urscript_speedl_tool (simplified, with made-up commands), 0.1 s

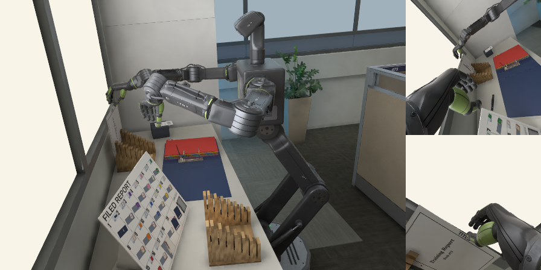R -492 426 1545, -51 86 -4, -85 -51 -10, 12, tips 15 33 125, 21 60 125, 4 60 125, -12 61 121, -28 63 109. L -198 383 1101, -9 97 23, 34 25 -91, 29, tips 15 -25 124, 21 -69 125, 4 -69 125, -12 -70 122, -27 -72 109. Base. Camera 775, -3 38 92, 100 7 0

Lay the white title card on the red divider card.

right: speedl(in_tool([-0.015, -0.008, 0.073, -0.03, 0.03, 0.07]), a=5)
right: rq_move(223)
right: set_thumb([0.000, 0.000, 0.000])
right: set_index([0.000, 0.000, 0.000])
right: set_middle([0.000, 0.000, 0.000])
right: set_ring([0.000, 0.000, 0.000])
right: set_little([0.000, 0.000, 0.000])
left: speedl(in_tool([0.000, 0.000, 0.000, 0.00, 0.00, 0.00]), a=5)
left: rq_move(178)
left: set_thumb([0.000, 0.000, 0.000])
left: set_index([0.000, 0.000, 0.000])
left: set_middle([0.000, 0.000, 0.000])
left: set_ring([0.000, 0.000, 0.000])
left: set_little([0.000, 0.000, 0.000])
set_base([0.000, 0.000, 0.00])
